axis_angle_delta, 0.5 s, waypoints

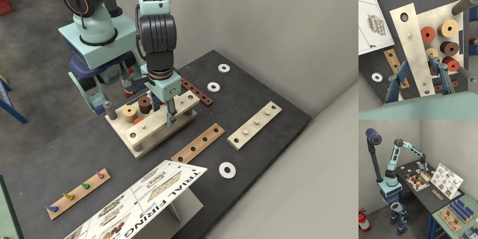R 473 -42 126, 0 -1 -100, -100 6 0, 67. Base. Camera 751 -252 628, -38 39 -84, 69 73 3

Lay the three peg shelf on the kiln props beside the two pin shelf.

position: 2.5 3.3 5.0; gripper: 7.8
base: -0.1 0.0 0.0
